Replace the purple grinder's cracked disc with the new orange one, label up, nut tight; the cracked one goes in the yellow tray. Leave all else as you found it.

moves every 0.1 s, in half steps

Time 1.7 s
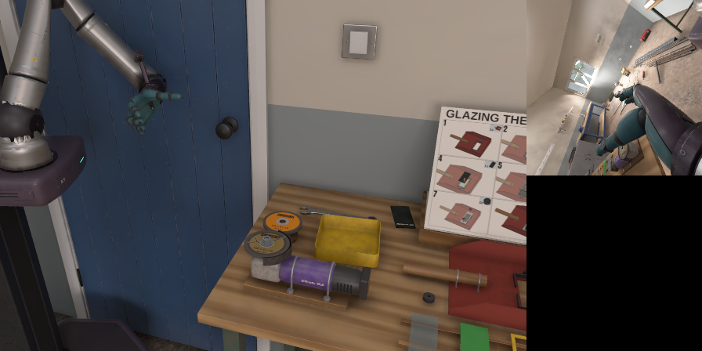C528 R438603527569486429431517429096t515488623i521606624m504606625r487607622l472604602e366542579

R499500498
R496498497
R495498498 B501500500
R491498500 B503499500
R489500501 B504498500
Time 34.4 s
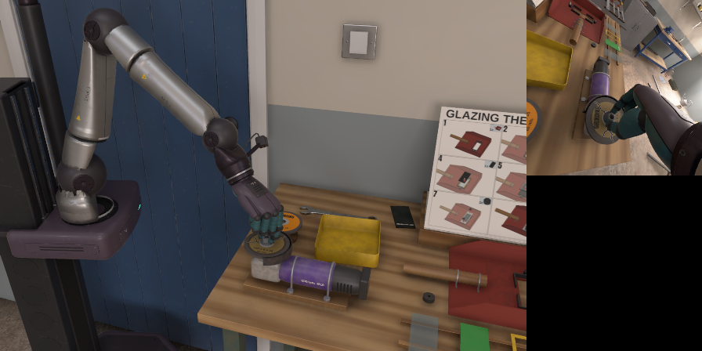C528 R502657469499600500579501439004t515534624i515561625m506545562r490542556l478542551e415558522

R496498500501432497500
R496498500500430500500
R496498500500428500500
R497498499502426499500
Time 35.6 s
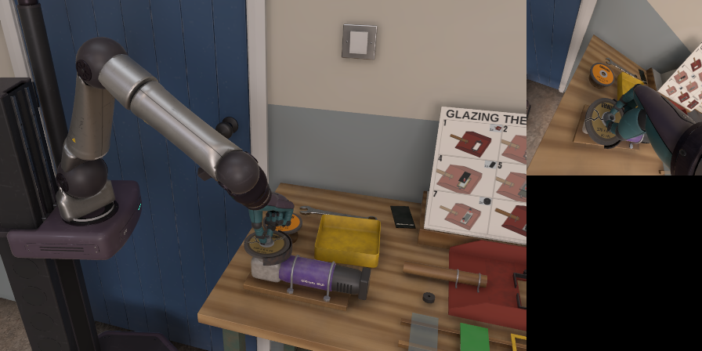C528 R502656469500600499554501584005t514533624i516560625m506545562r490542556l478542551e425567484

R496498500501356502500e588570457
R496498500501356502500
R496498500501364502500
R496498500501382502500
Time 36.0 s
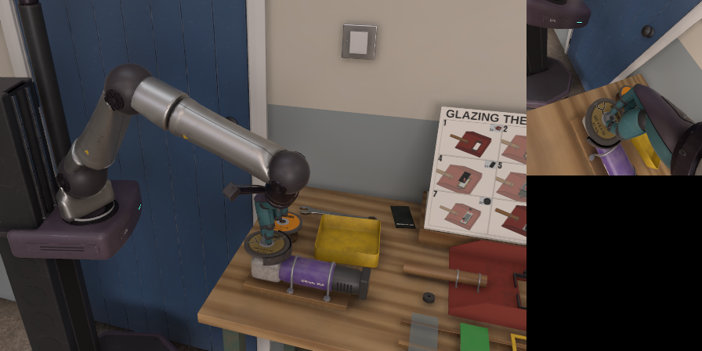C528 R502656469500600500465501594005t514533624i516560625m506545562r490542556l478542551e438578478

R497498499501408502500t501507498i501494498
R498498501499444503500t500501500i500499500
R498498501498474501500t500498500i500502500
Rt500496500i500504500
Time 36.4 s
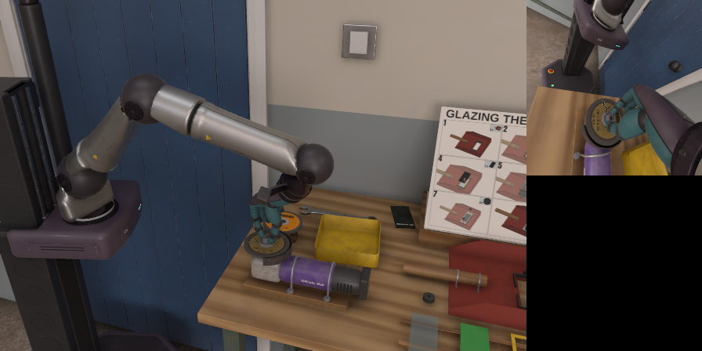C528 R502656469500600500431500572007t514531624i515561625m506545562r490542556l478542551e444582479

Rt500496500i500505500
R498498501m500500501
Rt500498500m500500502r500498503l500500503
Ri500502500m500498507r500498506l500499504
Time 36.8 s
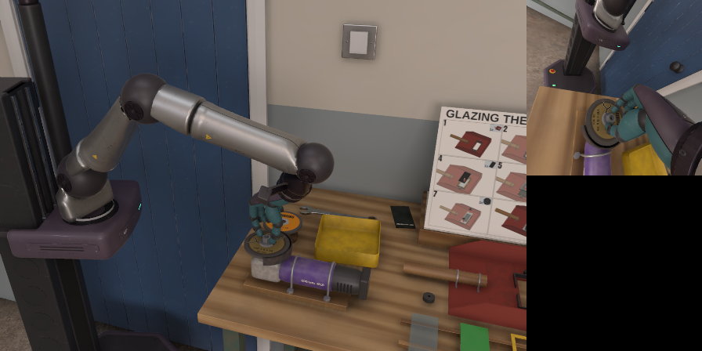C528 R502656469500600499430500572013t514528624i515566625m506545563r490542557l478542551e444582479

Rt501498500m500499505l501497506
Rm500499507l501499503
Rm500500505r500500502
Rm500500505r500500502l500500502
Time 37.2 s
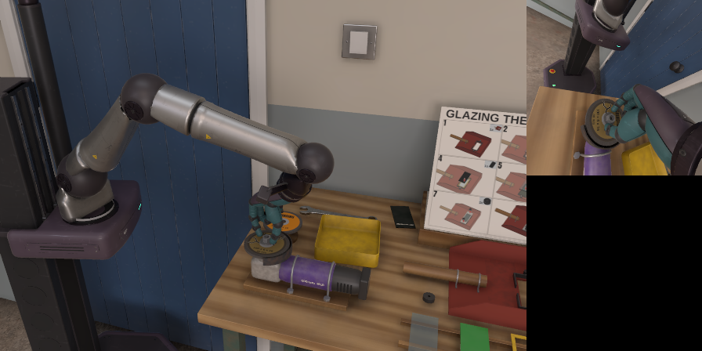C528 R502656469500600499430500572015t515526624i516568625m506543571r490540562l478540556e444582479

hold
Rr500500502
R498498501500502500500r500500502
R498498501500528500500l501500501
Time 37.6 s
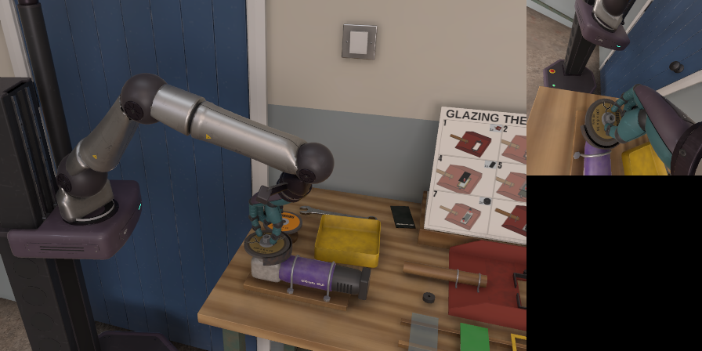C528 R502656469500600499431500572015t515526624i516568625m506544574r490540565l478540558e444582479

R498496501500562500500
R496496500500600500500l500499501
R496496500502626499500l500499501
R498498501501644497500e422438520
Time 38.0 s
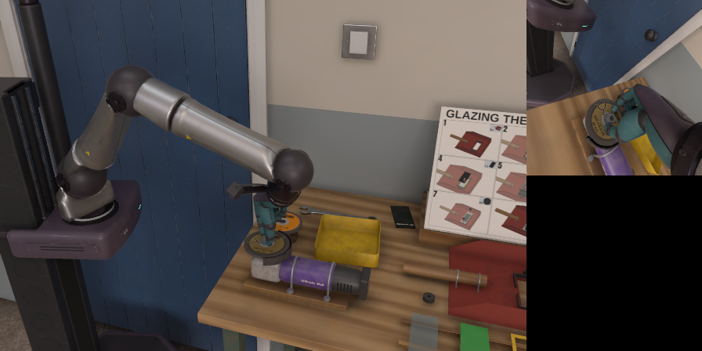C528 R502656469499600499479501598015t515526624i516568625m506544574r490540566l478539560e438577478

R498498501501652497500
R498498501501654497500
R497496499501654497500
R497498499501654497500
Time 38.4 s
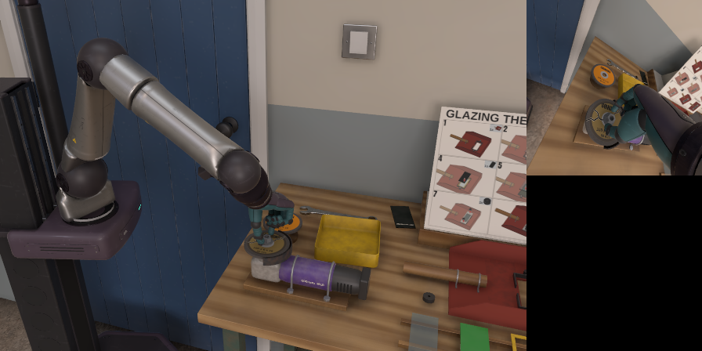C528 R502656469499600500561501579015t515526624i516568625m506544574r490540566l478539560e424566485

R497498499499652498500
R496498500499640498500
R496498500499622498500
R496498500499608498500
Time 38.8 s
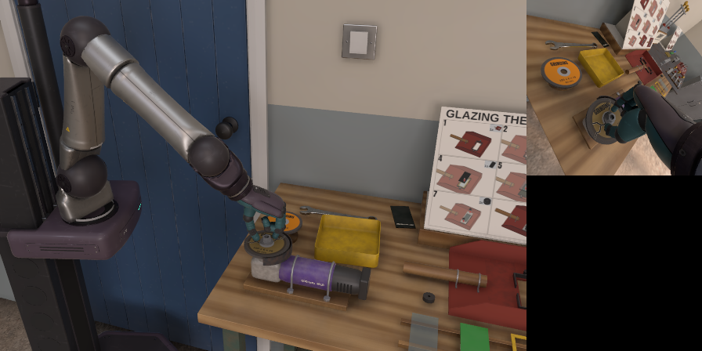C528 R502656469499600501599501513015t515526624i516568625m506544574r490540566l478539560e412558499

R497498499499594498500
R498498501499584498500
R500498500499578498500
R501498502499574498500
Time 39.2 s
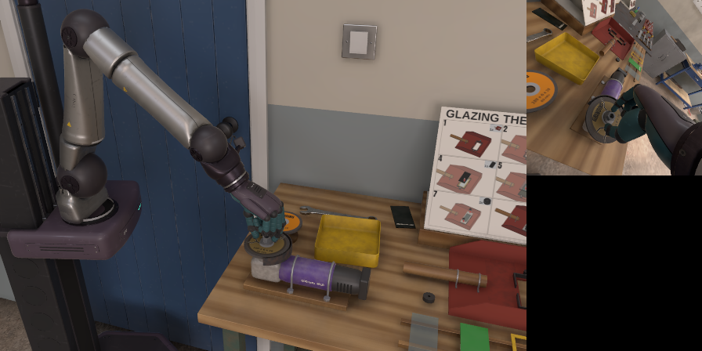C528 R502656469499600502594501465015t515526624i516568625m506544574r490540566l478539560e409556509

R501498502497572499500e522504578
R501498502497574499500
R500496500497574499500
R499496498497576499500
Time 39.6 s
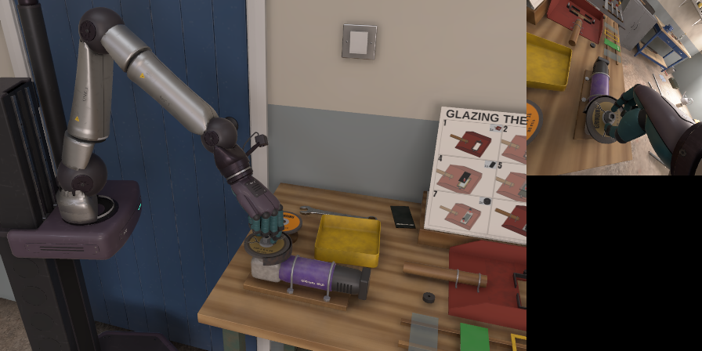C528 R502656470500600502575501434015t515526624i516568625m506544574r490540566l478539560e414557521

R499496498498588501500
R499496498498612501500
R500496500498634501500
R500496500498648501500
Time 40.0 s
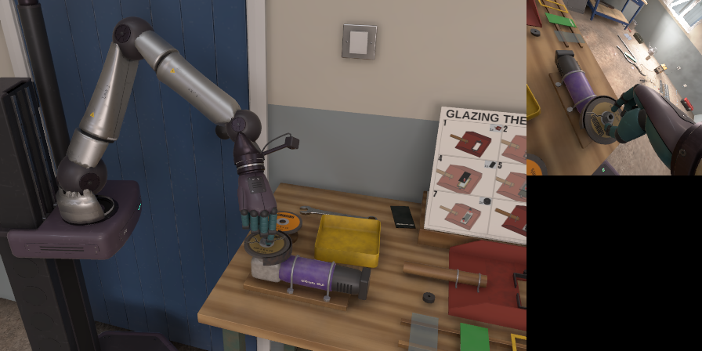C528 R502656469500600501525501403015t515526624i516568625m506544574r490540566l478539560e426566540

R498498501498652501500
R498500501498652501500
R498502501501652502500t500501500i500498500
R498502501503652501500t500506499i500493499m500500499r500500499l501500498
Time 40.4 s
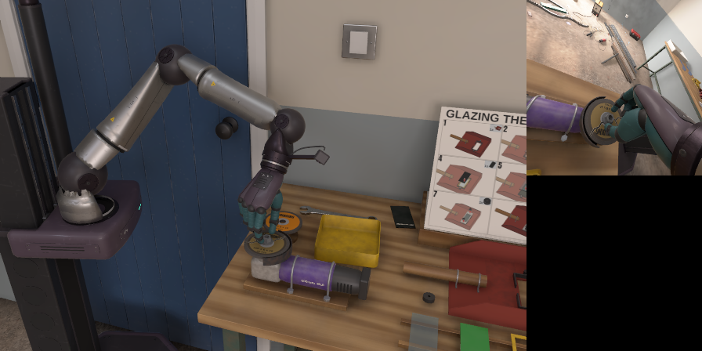C528 R502655469502600499434500425014t515526624i516567625m506544574r490540566l478539560e446584547

R498504501504642503500t500504500i500495500m500500501r500500501l501500500
R497506499504624503500i500496500m500500501r500500501
R497506499504592503500t500502501i500497501l500500501
Ri500495500
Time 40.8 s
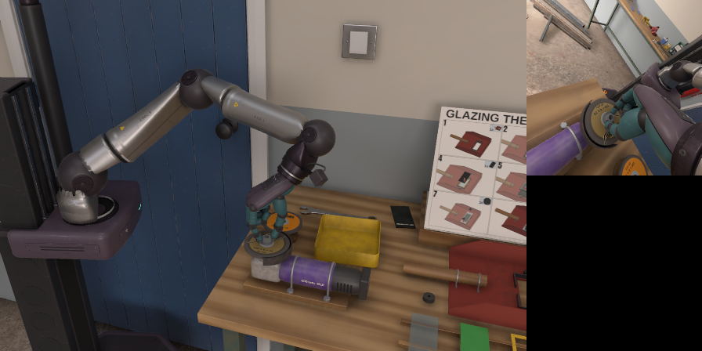C528 R502656469500600498402500482007t515530624i516562626m506544575r490540566l479539560e461595536

R497502499504522500500t500504500i501494500
R497502499t500503500i500498500
R497502499502488499500t500505499i501495498m500500499r500500499l500500499
R497502499500460500500t500509497i501490496m500500497r500500497l500500498
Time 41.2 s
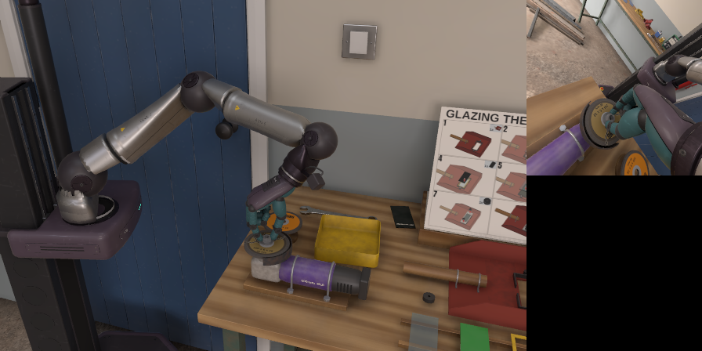C528 R502656469500600499401500484005t515531625i516560626m506544574r490540566l479539559e462596533

R498500501500426500500t501512496i502487495l501500497
R497500499500394500500i502488496m500500497r500500497
R498498501500372500500m500500497r500500497l501501497e420438575
R497498499500362500500m500500497r500500497
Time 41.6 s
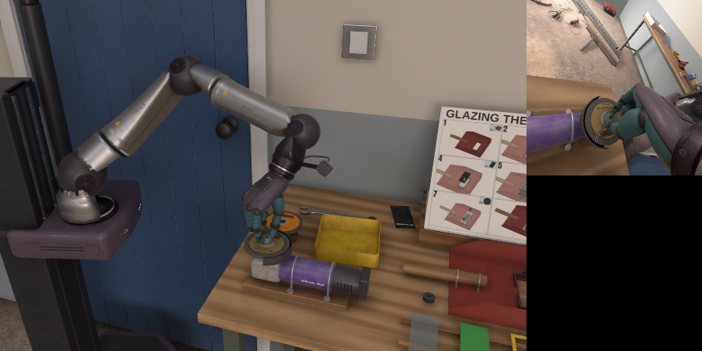C528 R502657469501600500427501432004t516532624i516559625m507544570r490540562l479540556e454589543

R498498501498358501500m500500497r500500497l500500498
R500498500498356501500t499510497m500500497r500501497l500500498
R498500501498356501500
R498500501499356498500m500500497r500501497l500501498
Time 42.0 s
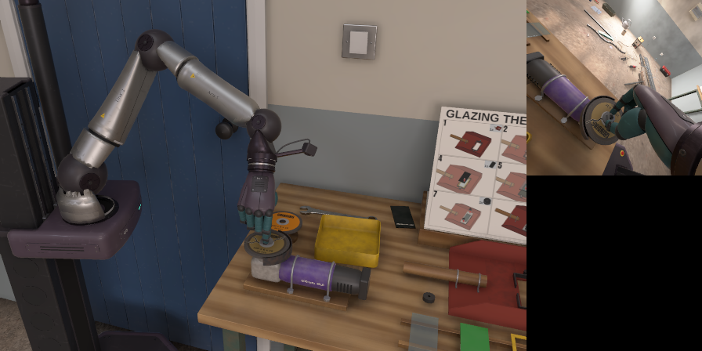C528 R502656469500600501499501400004t516532624i516560625m507544567r490541559l479540553e436574547

R498500501499364498500
R497500504499376498500m500500497r500501498l500501498
R497500504499388498500
R497500504499402498500
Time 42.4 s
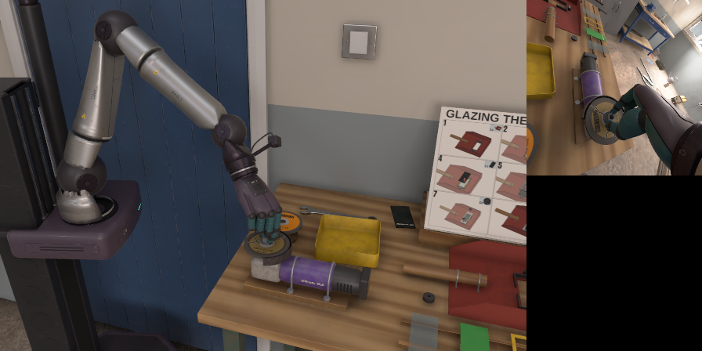C528 R502656469499600501564501423004t515533624i515560626m507544564r490541556l478541551e419560530

R496500502499416498500i502487496m500501499r500502499l500501499
R496500502499426498500
R496500502500430500500
R496500502500430500500
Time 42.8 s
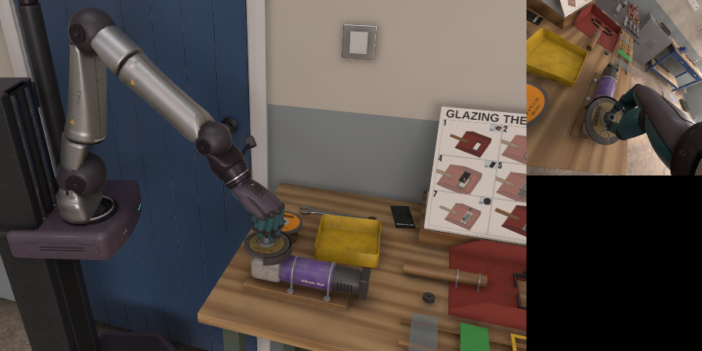C528 R502656469499600500590501457005t515533624i515560626m507545563r490543556l478542551e411556514

R496500502500426500500
R496500502502424499500
R496498502502418499500e508506442
R496500502502402499500
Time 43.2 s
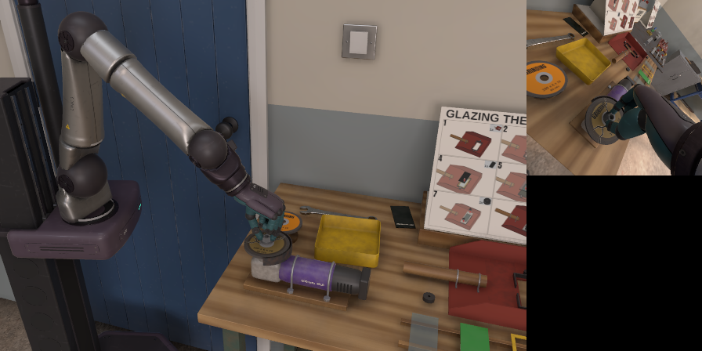C528 R502656469499600499600501499005t515533624i515561626m507545563r490543556l478542551e410557504

R496500502502382499500
R496500502504366498500
R496498500504358500500
R496498500504356500500
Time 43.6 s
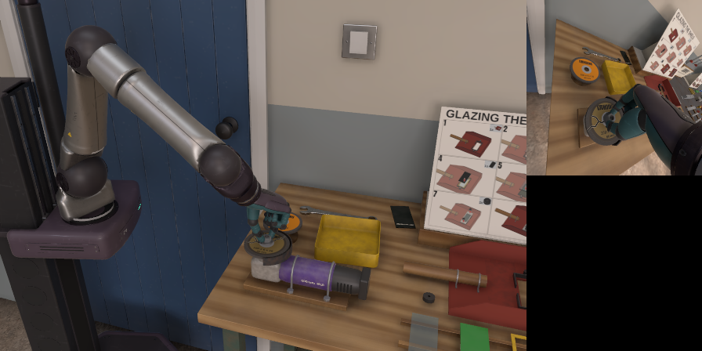C528 R502656469500600499574501567005t514532624i516560626m507545563r490543556l478542551e417561491

R496498500503356501500
R496500500503358501500
R496500500501360502500
R496500500501360502500e585570469
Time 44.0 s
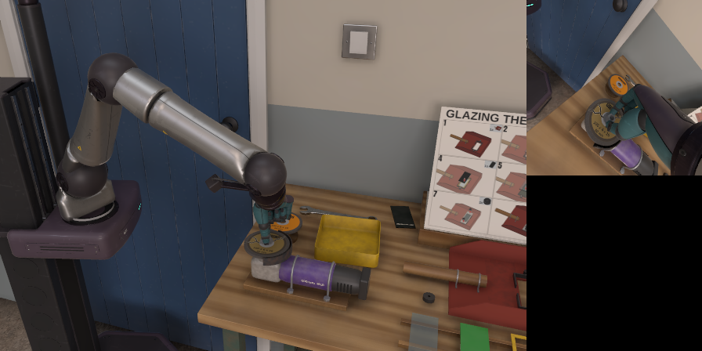C528 R502656469500600499502501600005t514532624i516559626m507545563r490543556l478542551e430571479

R496498500501362502500
R497498499499376503500
R497498499499396503500t502509498i502490497
R497498499499432503500t501503499i501496499
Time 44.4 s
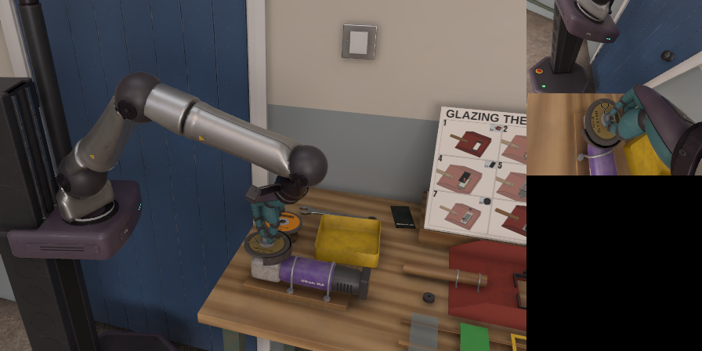C528 R502656469500600500438500578005t515532624i516559626m507545563r490543556l478542551e441580478

R497498499500464500500t500499500i500501500
Rt499497500i499503500
R498498501500496500500t499496500i499505500
Rt500494500i500508499m500500503r500499502l500499501
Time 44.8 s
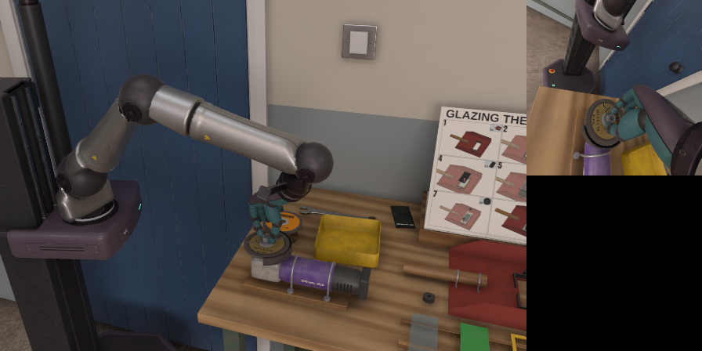C528 R502656469500600500430500572011t514528624i515564626m507545563r490543556l478542551e443582478

Rt501497500i500506500m500499507r500498506l501498505
R498500501t501499500i500503500m500499504r500498504l500498504
Rm500498505r500497504l501499506
Ri500499500m499499504r500498504
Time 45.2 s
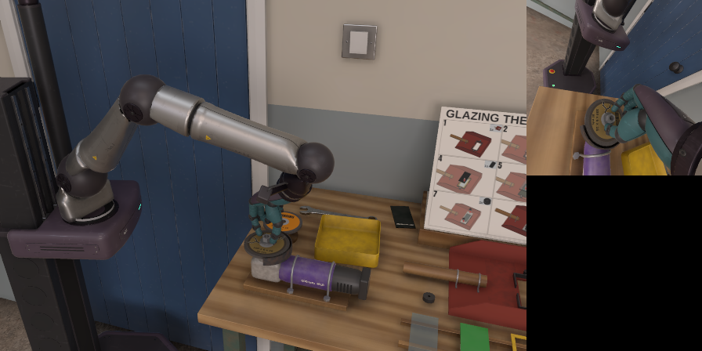C528 R502656469500600500430500572015t515526624i515569626m507543570r490540561l478539557e444582478

Rm499499504l501500504
Rl500500502
Rm500500502r500501501
Rm500501502r500501501
Rr500501501
R498498501500516500500t500499500r500500501
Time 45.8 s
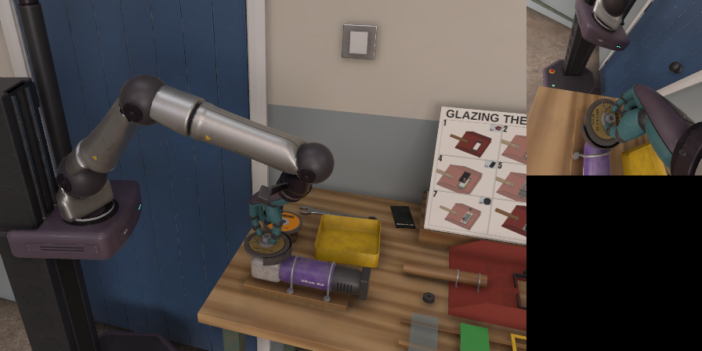C528 R502656469500600500430500572015t515526624i515568626m506543574r491540565l479539559e444582478

R498496501500548500500
R497494499500584500500
R497494499499616498500
R497496499499638498500
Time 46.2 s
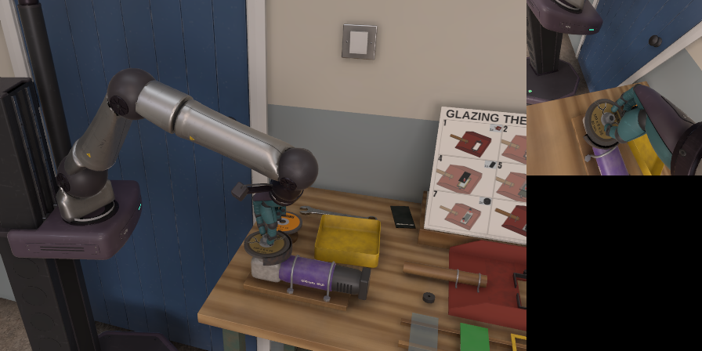C528 R502656469499600499471501596016t515525624i515568626m506543574r491540566l479539559e438578477

R497498499501648497500
R498498501502652499500e413428549
R498498501502654499500
R498498501501654497500
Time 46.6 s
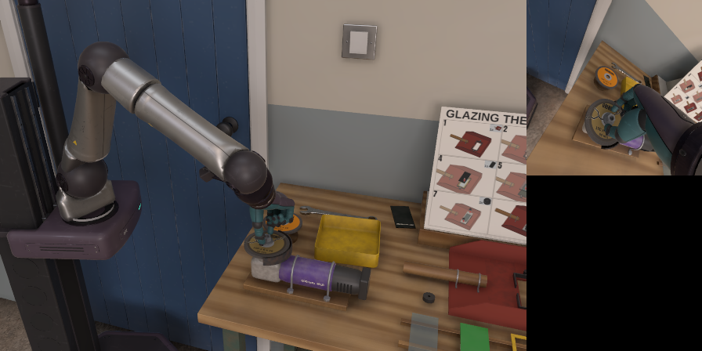C528 R502656469499600500554501584016t515525624i515568626m506543574r491540566l479539559e425567483

R497498499499654498500
R495498498499646498500
R495498498499630498500
R496498500498612496500
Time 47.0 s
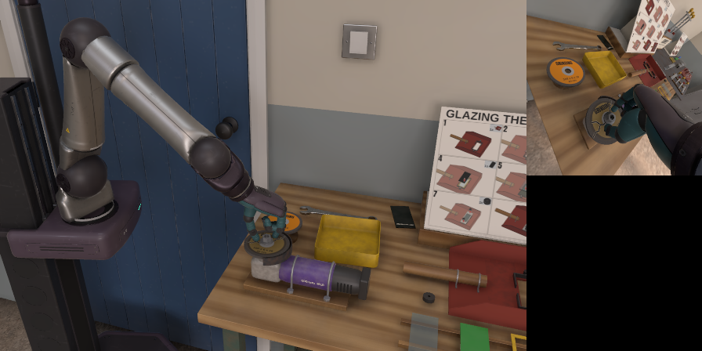C528 R502656469498600501598501520016t515525624i515568626m506543574r491540566l479539559e413558497

R497498499499600498500
R498498501499588498500
R498496501499580498500
R499496503497574499500
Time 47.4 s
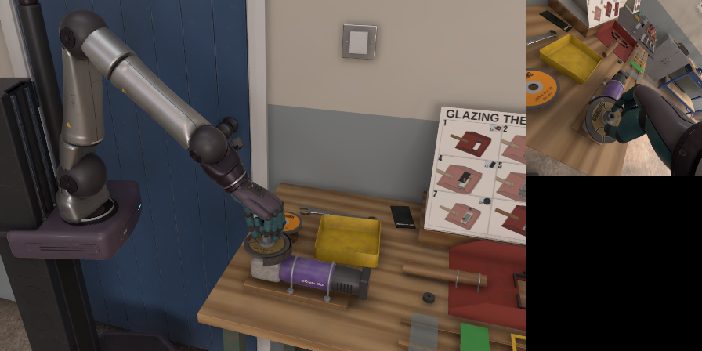C528 R502656469499600502597501474016t515525624i515568626m506543574r491540566l479539559e409556507

R501496502497572499500
R501498502497574499500
R500498500497576499500e538514586
R499498498497576499500
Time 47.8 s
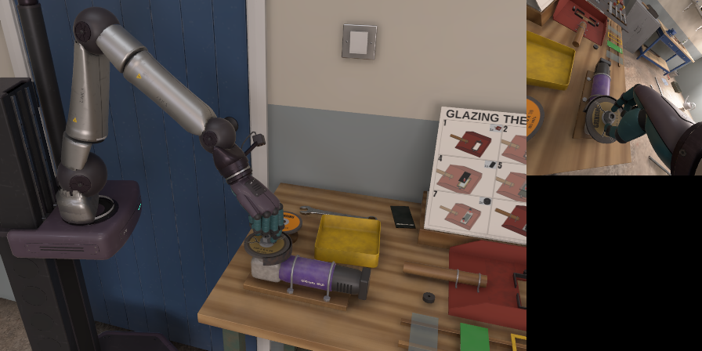C528 R502656469500600502574501433016t515525624i515568626m506543574r491540566l479539559e412557518

R499496498498584501500
R499498498498606501500
R499496498498628501500
R500496500496644502500
